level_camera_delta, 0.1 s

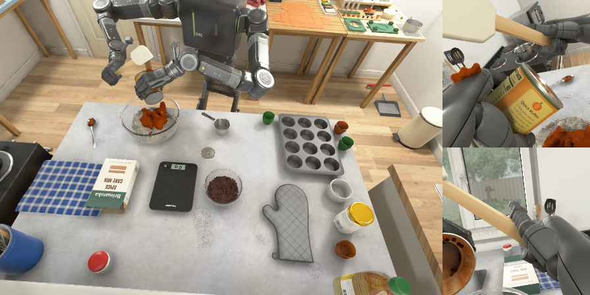R -375 611 720, 54 47 -70, -46 -53 -71, 0, tips 65 98 76, 23 44 58, 5 45 53, -13 42 47, -28 38 45. L -270 617 702, -41 91 5, 83 35 43, 57, tips 17 -10 123, 21 -84 124, 4 -81 125, -12 -82 121, -28 -87 109. Base. Camera 865, 3 82 57, 100 -4 0

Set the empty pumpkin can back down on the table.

R461507537499507527500t500497504i501501499m500502500r500501500l500500500 L516507476474503490485t502460491i500523497m499511498r500504499l500501500 B500500500
